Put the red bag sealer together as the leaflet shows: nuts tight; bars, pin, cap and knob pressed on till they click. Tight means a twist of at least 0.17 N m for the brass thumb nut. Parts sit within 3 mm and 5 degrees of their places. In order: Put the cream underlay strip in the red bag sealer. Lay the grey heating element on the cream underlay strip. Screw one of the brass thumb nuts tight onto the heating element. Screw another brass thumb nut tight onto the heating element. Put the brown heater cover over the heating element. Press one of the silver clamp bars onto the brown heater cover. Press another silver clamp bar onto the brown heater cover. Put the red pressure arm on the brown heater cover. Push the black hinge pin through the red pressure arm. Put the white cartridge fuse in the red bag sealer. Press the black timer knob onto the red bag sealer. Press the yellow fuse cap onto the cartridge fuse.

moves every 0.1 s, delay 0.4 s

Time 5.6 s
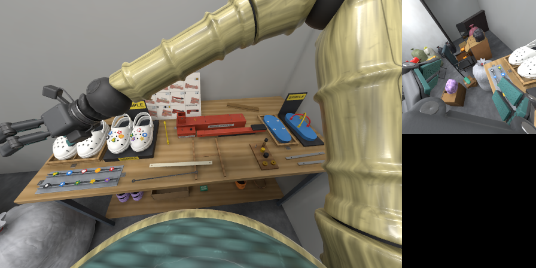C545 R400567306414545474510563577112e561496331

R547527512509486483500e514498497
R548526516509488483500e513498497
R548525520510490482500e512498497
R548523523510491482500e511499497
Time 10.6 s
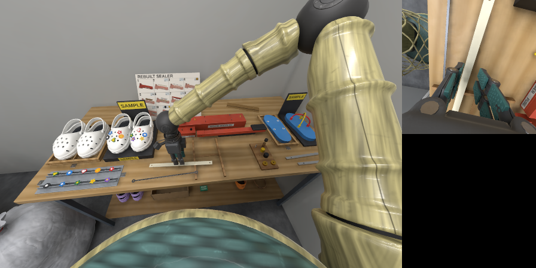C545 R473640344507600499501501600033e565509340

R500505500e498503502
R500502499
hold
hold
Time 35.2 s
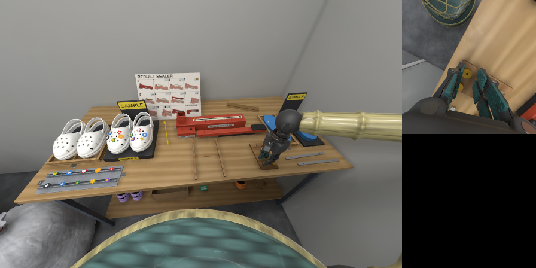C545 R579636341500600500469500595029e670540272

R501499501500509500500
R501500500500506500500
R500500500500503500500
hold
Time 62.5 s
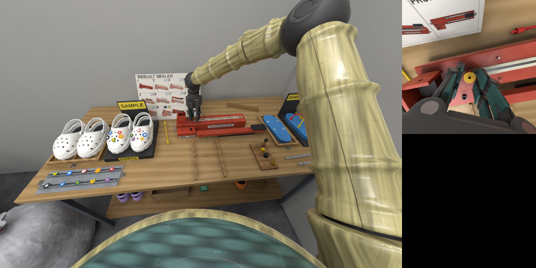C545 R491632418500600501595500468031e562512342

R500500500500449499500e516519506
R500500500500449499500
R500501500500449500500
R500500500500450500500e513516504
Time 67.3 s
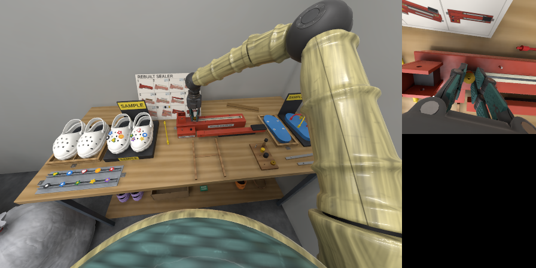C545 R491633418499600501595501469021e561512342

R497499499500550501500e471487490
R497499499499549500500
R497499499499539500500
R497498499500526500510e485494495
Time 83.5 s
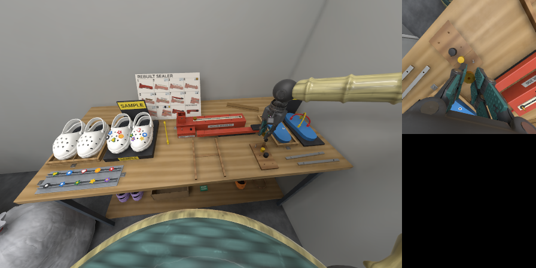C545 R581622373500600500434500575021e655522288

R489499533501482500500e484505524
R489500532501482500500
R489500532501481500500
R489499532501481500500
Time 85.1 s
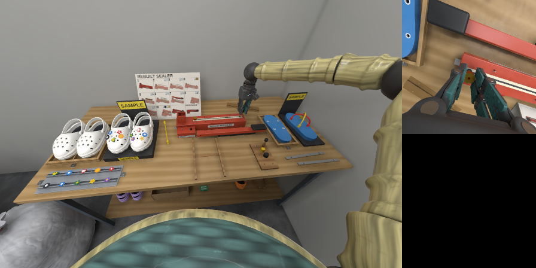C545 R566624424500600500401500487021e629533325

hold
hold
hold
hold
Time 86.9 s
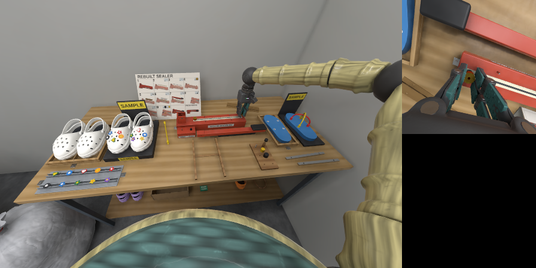C545 R566630424500600500401500486021e628536327

R499499500
hold
hold
hold
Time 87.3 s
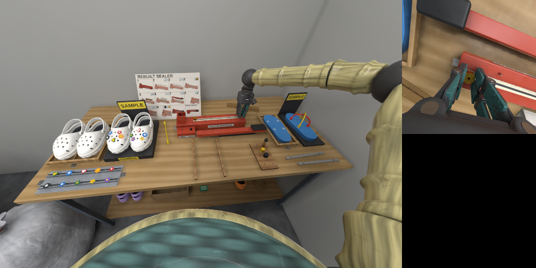C545 R566632424500600500401500486021e627537328

hold
hold
R499499500501521500500
R499499500501543500500e494489500
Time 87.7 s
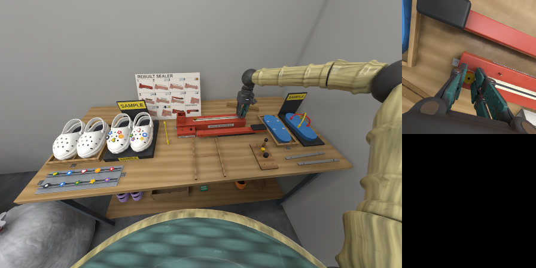C545 R566632424500600500401500486021e627536328

R499499500500550499500
R499499500500551500500e491488501
R499499500500551500500
R499499500500551500500e490487501
R499499500500551500500
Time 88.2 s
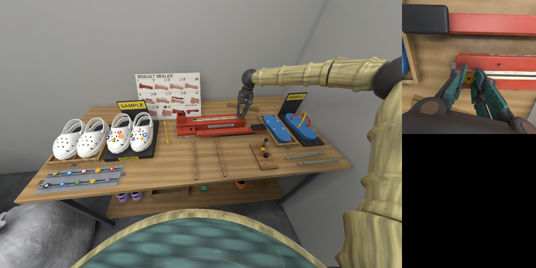C545 R566632424500600500407500537021e625532328

R499499500500551500500e488486501
R499499499500551500500
R499499499500551500500e486484501
R499499499499551500500
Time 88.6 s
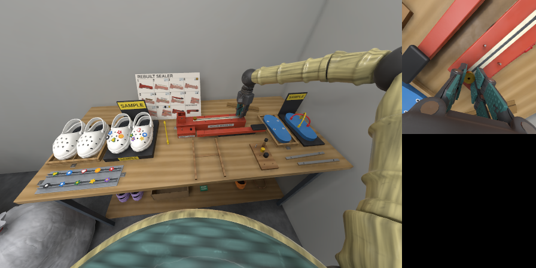C545 R566632424500600500451500587021e622528328

R498499499499551500500e484486502
R498499499499551500500
R498499499499551500500e482485501
R498499499499551499500
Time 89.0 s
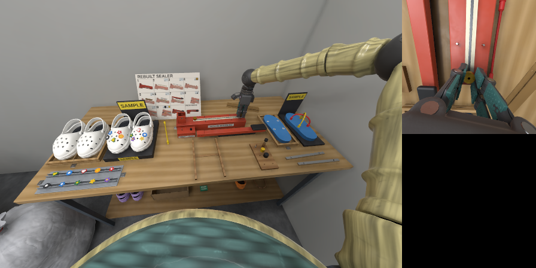C545 R566632424500600500526500597021e617522328

R498499499499551500500e479484501
R498499499500550500500
R498499499500550500500e476484501
R498499499499551500500
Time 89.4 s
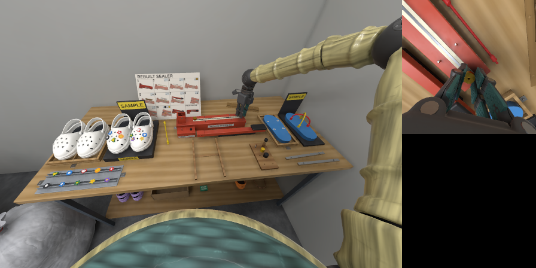C545 R566632424500600499591501541021e607513329

R497499499499551500500e473486501
R497499499500551500500
R497499499500551500500
R497499499499551500500e468489502
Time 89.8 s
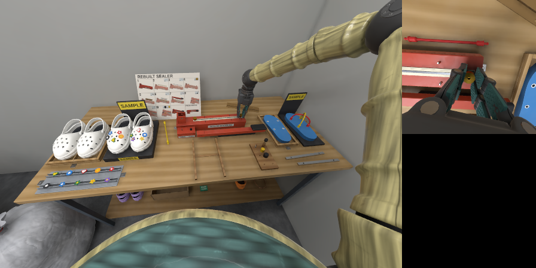C545 R566632424499600500594501466021e596506329

R497499499499550500500
R497499499499550500500
R497499500499551500500e465493502
R496499500500551500500
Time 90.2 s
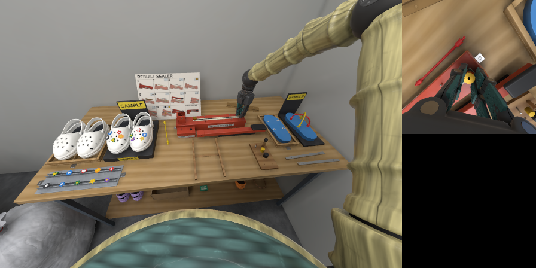C545 R566632424499600500551501414021e587501330

R497499500500549500500e466496501
R497499500499539500500
R497499500500526500510
hold
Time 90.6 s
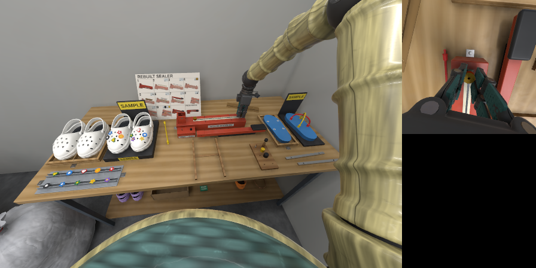C545 R566632424499600501467500406021e568497331

R497500499500497500500
R499501499499478500500
R501501500500461500500e529503500
R500500500500452500500
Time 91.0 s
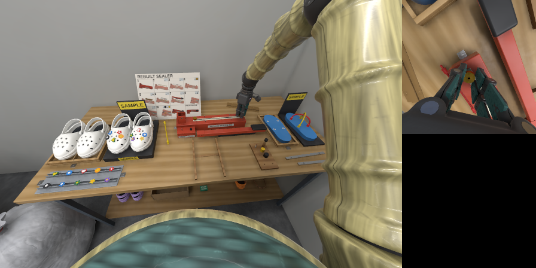C545 R566631424500600501432501427031e560496332

R500499499500449500500e537505499
R500499500500448500500
R500500500500448500500
R500500500500448500500e536512498
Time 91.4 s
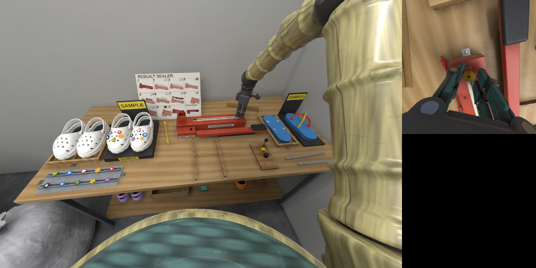C545 R566632424500600500467500406031e566497331

R500500500500448500500
R501500500500449501500
R500500500500449501500
R500500500500448500500e529515499
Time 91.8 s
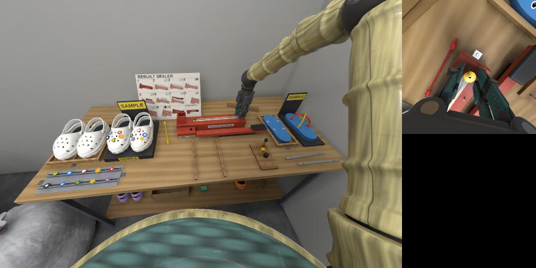C545 R565632424500600500553500415031e585501330

R500500499500448500500
R500500499500449500500e526517499
R499500500500448500500
R500500500500448500500
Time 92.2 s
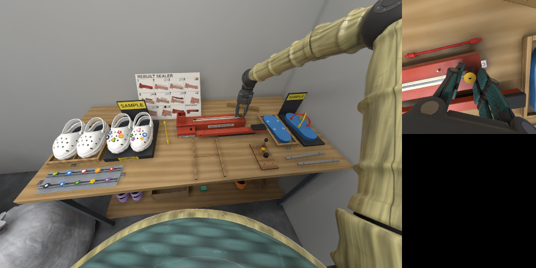C545 R566631424499600499595500468031e595506330

R500500500500448500500e521517499
R500500499500448500500
R500500500500448501500
R499500500500449501500e517517499
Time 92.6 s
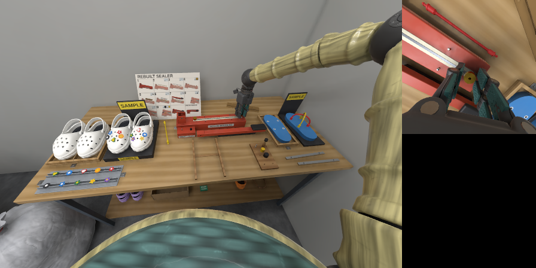C545 R566631424500600499584500554031e608514329

R499500500500449500500
R500500499500448500500e514516500
R500499500500448500500
R500500500500448500500e513515499
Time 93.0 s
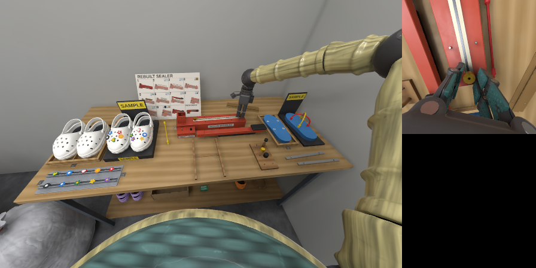C545 R566631424500600499520501598031e617522328

R500500500501448500500
R500501500500448500500e511515499
R499500499500448500500
R500500500500448500500
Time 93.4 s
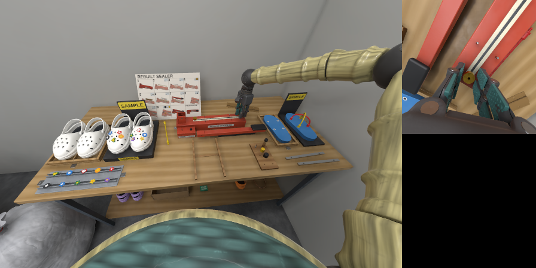C545 R565632424501600499444501583031e622529328

R500499500500450500500e509513499
R499499500500461500500
R500500500500473500500
R499500500500486500500
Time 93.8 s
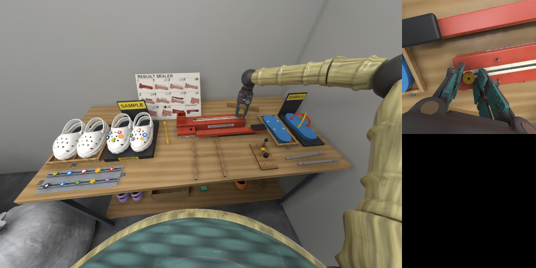C545 R566632424501600500404501528031e625533328

hold
hold
hold
R500500500500522501486e499497499
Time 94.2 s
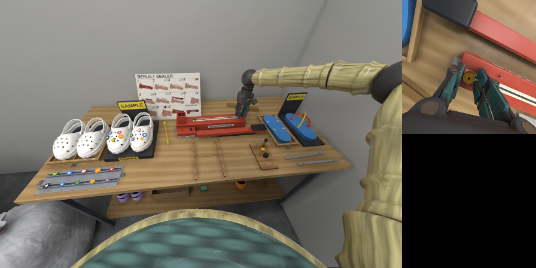C545 R566632424501600500403501476031e628537328

R500499500500543501500
R499499500500550500500e494489500
R499499499500551500500
R499499499500551500500e492487500
R499499499500551500500
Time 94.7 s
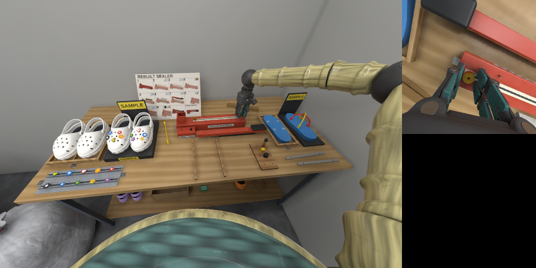C545 R565632424500600500400500497026e627535328

R499499499500551500500e490486500
R499499500500551500500
R499499500500551500500e489486500
R498499500500551500500
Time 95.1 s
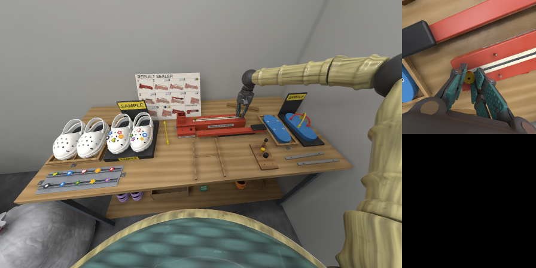C545 R566632424500600501426500567021e623530328

R498499500500551500500
R498499500501551500500e486484500
R498499500501551500500
R499499500500550500500
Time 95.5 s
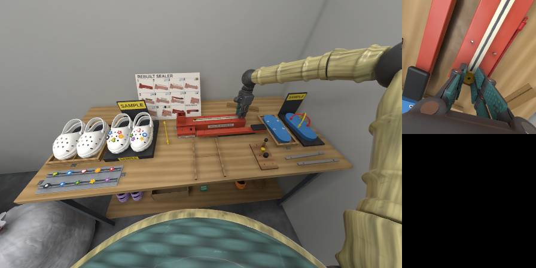C545 R566632424500600500495500600021e618523328

R498499500500551500500e481484501
R498499500500551500500
R498499500500551500500
R498499500501551500500e477483500
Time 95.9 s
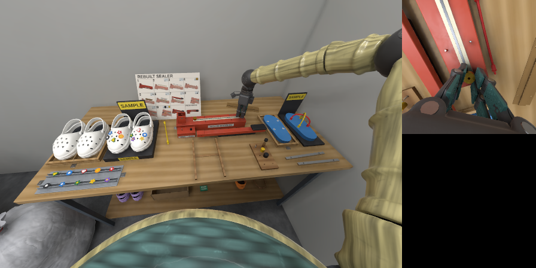C545 R566632424501600501559499581021e613518328

R498499500501550500500
R498499500500550500500
R498499500500551501500
R497499500500551500500e472486501
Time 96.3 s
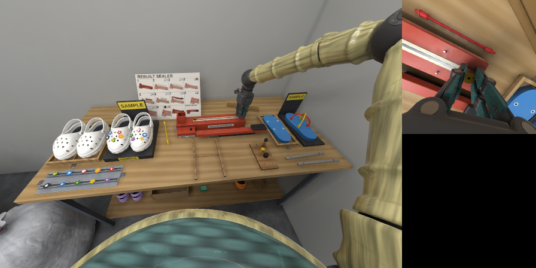C545 R566632424501600500600499506021e602509329

R497499500500551500500
R497499500500551500500
R497499500500551500500
R497499500500550500500e469492501
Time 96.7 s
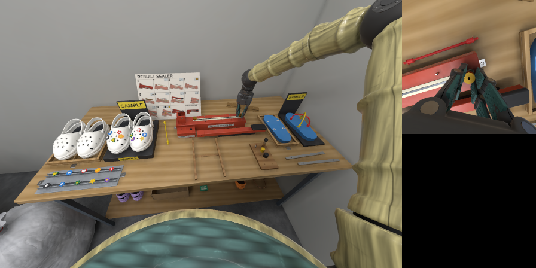C545 R566632424500600500576500435021e590503330

R497499499500550500500
R497499499500549500500
R497499500500539500500
R497499500500526500510
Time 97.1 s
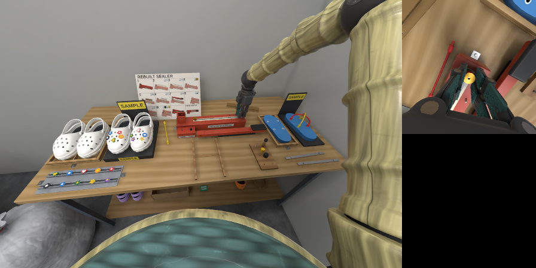C545 R566632424501600500517500401021e579500331

hold
R497499499500498500500e504500499
R500500499500478500500
R501500499500461500500
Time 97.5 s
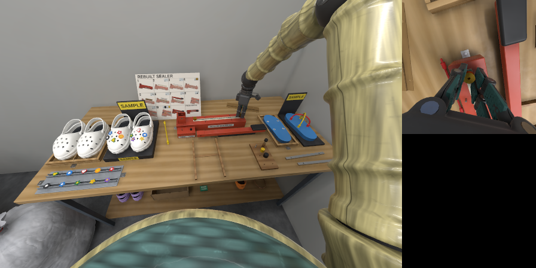C545 R566632424501600500446500416021e564497332

R501500500500453500500
R499500500500450500500e534507499
R500500500500449500500
R501500500500449500500e534510498
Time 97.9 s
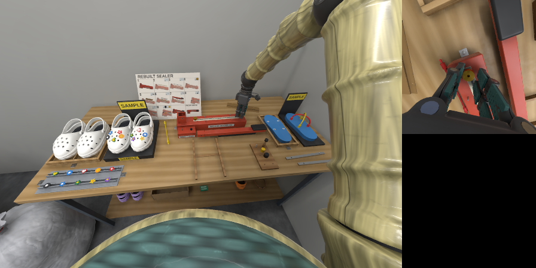C545 R566632424500600500461500408031e570497331

R500500500500450500500
R500500500500450499500e532512499
R500499500500449499500
R500499500500449500500
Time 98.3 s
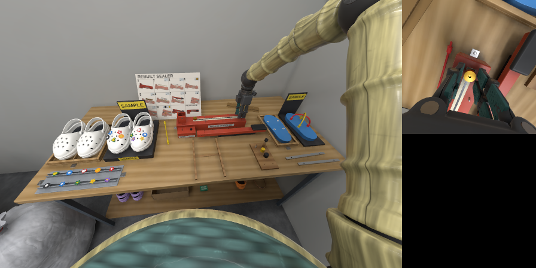C545 R566632424500600500535500406031e584501330

R500500499500449500500e528516499
R500500500500450500500
R500500500500450500500
R499500500500449500500e523518499
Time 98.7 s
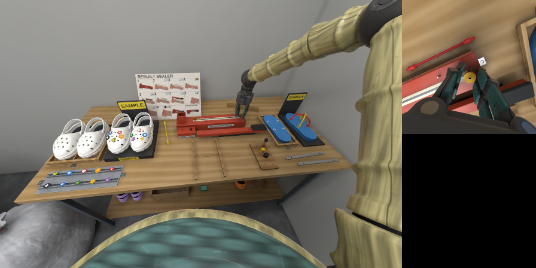C545 R566632424501600501591499458031e597507329

R499500500500449499500
R500500500500449499500e520518500
R500500499499449500500
R501500499499449500500
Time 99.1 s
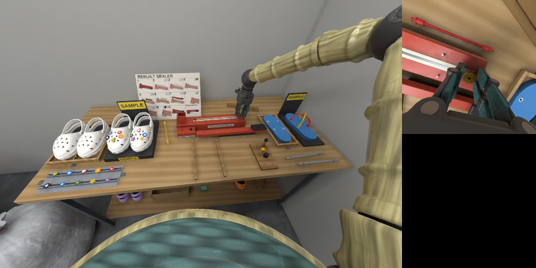C545 R566632424501600501594499534031e608514329

R500500500500450500500e516517499
R499500500500450500500
R500501499500449500500e513516500
R499500500500449500500
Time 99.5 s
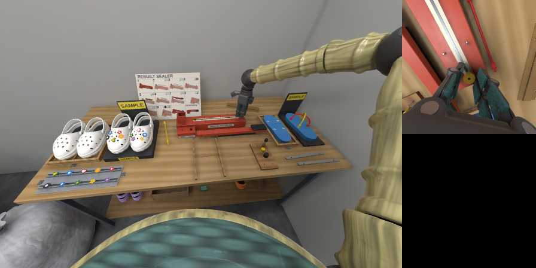C545 R566632424500600500543500590031e616521328

R499500500500449499500e511515500
R500499500500449500500
R500500499500449500500e510515500
R500500500500449500500
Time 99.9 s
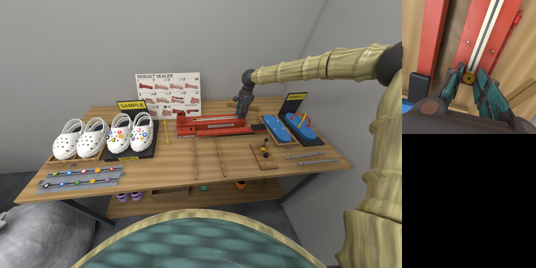C545 R566632424500600501477499597031e621526328

R500500500500449499500e507512500
R499499500500451500500
R499500499500461500500
R500500500500474500500e504508500
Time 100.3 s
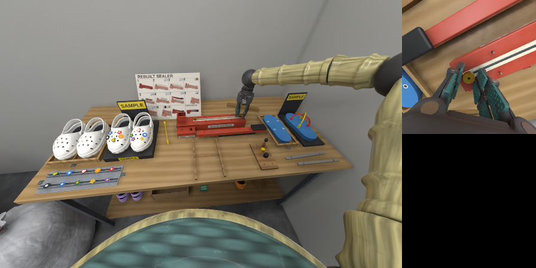C545 R565632424500600501410500544031e626534328

R499499500500487500500
R500500500500496500500
hold
hold
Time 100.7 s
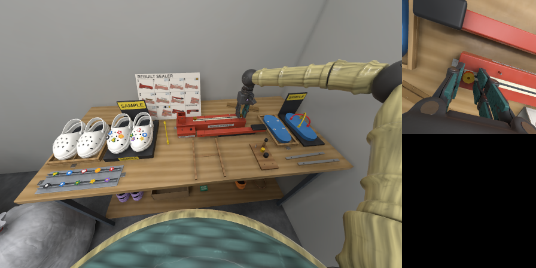C545 R566632424500600501402500481031e628538328

R499500500500521500486
R499500500500543500500e494490501
R499498500500551500500
R499499500500551500500e493489500
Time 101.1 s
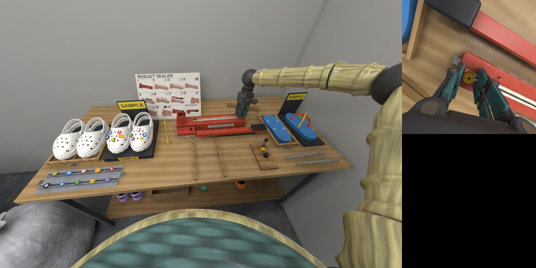C545 R566632424500600501404500474031e629538327

R499499500500551500500
R499499500500551501495
R499499500500551501500e492487500
R499499499500551500500
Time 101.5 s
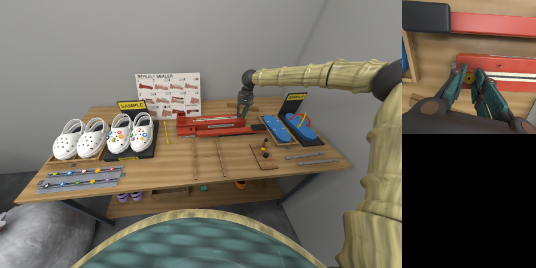C545 R566632424500600500406500534022e626534328

R499499500500551500500e490486500
R499499500500551500500
R499499500500551500500e488486500
R498499500499550501500
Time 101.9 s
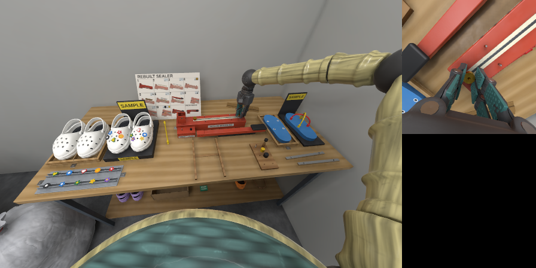C545 R566632424499600500457499590022e622527328

R498499500500550501500
R498499500500551500500e483482500
R498499500500551500500
R498499500499551500500
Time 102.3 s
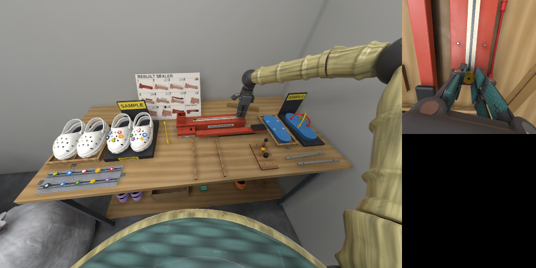C545 R566632424500600501533500595021e617521328

R498498500499551500500e479484501
R498498500500551500500
R498498500500551500500
R498498500500551500500e474484501
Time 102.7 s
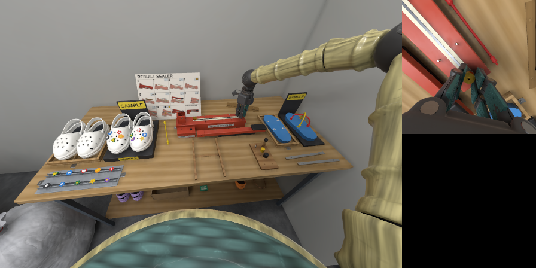C545 R566632424499600501589500545021e608514329

R497498500500551500500
R497498500500551501500
R497498500500550501500
R497498500500550500500e469488501
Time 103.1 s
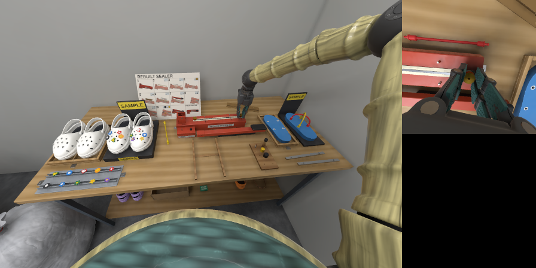C545 R566632424500600501595501469021e598507329

R497499500500551500500
R497499500500551500500
R497499500499550500500e466492501
R497499500499549500500
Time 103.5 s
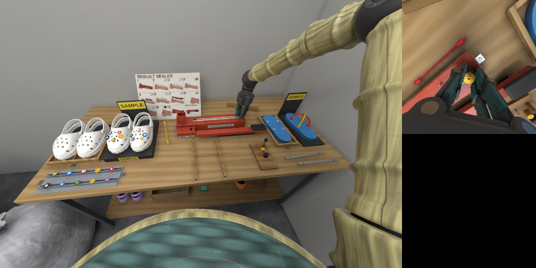C545 R566632424500600501546501411021e585501330

R497498500500539501500
R497498500500526500510
R497498500500512500509
R498499499500498500500
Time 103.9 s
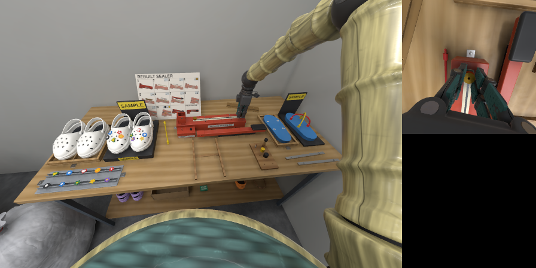C545 R566632424500600501471501404021e570498331

R500501499500478500500e519502499
R501501500500461500500
R501500500500453500500
R500500500500450500500
